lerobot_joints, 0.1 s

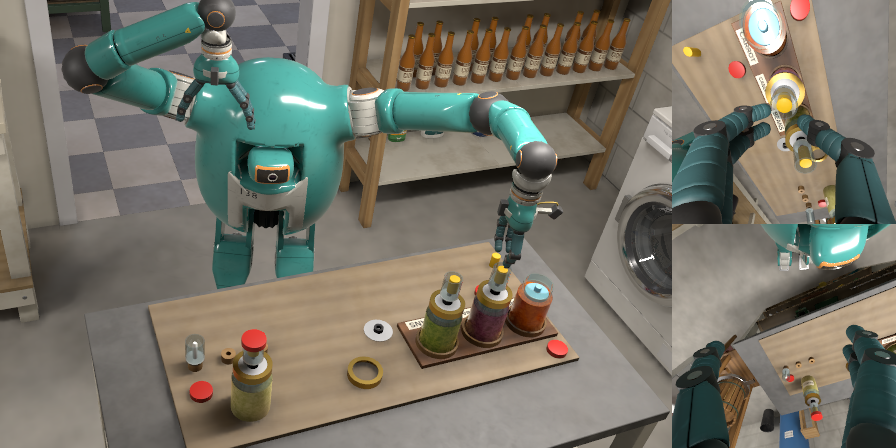R joints 130 60 -51 106 136 -116 3, 282 -114 397, 0 0 -100, 0 100 0, 126, tips 0 -75 146, 12 74 147, -12 74 147. L joints 120 83 -95 61 -73 104 0, 504 499 262, -2 1 -100, 100 -5 -2, 28, tips 0 23 146, 12 -22 147, -12 -22 147. Torso joints 461. Base. Camera 1677 14 1259, -77 8 -63, 3 99 10
{"right_j1.pos": 129.9, "right_j2.pos": 60.0, "right_j3.pos": -51.2, "right_j4.pos": 106.2, "right_j5.pos": 135.7, "right_j6.pos": -115.7, "right_j7.pos": 3.3, "right_grip.pos": 100, "right_thumb_x.pos": 0.0, "right_thumb_y.pos": -74.9, "right_thumb_z.pos": 145.6, "right_index_x.pos": 11.5, "right_index_y.pos": 73.6, "right_index_z.pos": 146.7, "right_middle_x.pos": -11.5, "right_middle_y.pos": 73.6, "right_middle_z.pos": 146.7, "left_j1.pos": 120.2, "left_j2.pos": 83.2, "left_j3.pos": -94.7, "left_j4.pos": 60.7, "left_j5.pos": -72.5, "left_j6.pos": 103.8, "left_j7.pos": -0.4, "left_grip.pos": 22, "left_thumb_x.pos": 0.0, "left_thumb_y.pos": 23.3, "left_thumb_z.pos": 146.1, "left_index_x.pos": 11.5, "left_index_y.pos": -21.8, "left_index_z.pos": 146.7, "left_middle_x.pos": -11.5, "left_middle_y.pos": -22.1, "left_middle_z.pos": 146.9, "t1.pos": 461.5, "forward.pos": 0.0, "left.pos": 0.0, "turn_left.pos": 0.0}

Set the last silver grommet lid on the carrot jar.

{"right_j1.pos": 129.9, "right_j2.pos": 60.1, "right_j3.pos": -51.2, "right_j4.pos": 106.2, "right_j5.pos": 135.7, "right_j6.pos": -115.7, "right_j7.pos": 3.3, "right_grip.pos": 100, "right_thumb_x.pos": 0.0, "right_thumb_y.pos": -74.9, "right_thumb_z.pos": 145.6, "right_index_x.pos": 11.5, "right_index_y.pos": 73.6, "right_index_z.pos": 146.7, "right_middle_x.pos": -11.5, "right_middle_y.pos": 73.6, "right_middle_z.pos": 146.7, "left_j1.pos": 121.7, "left_j2.pos": 86.6, "left_j3.pos": -93.9, "left_j4.pos": 69.1, "left_j5.pos": -71.8, "left_j6.pos": 104.3, "left_j7.pos": 6.2, "left_grip.pos": 31, "left_thumb_x.pos": 0.0, "left_thumb_y.pos": 28.7, "left_thumb_z.pos": 146.1, "left_index_x.pos": 11.5, "left_index_y.pos": -27.1, "left_index_z.pos": 146.7, "left_middle_x.pos": -11.5, "left_middle_y.pos": -27.5, "left_middle_z.pos": 146.9, "t1.pos": 461.5, "forward.pos": 0.0, "left.pos": -0.1, "turn_left.pos": 0.0}
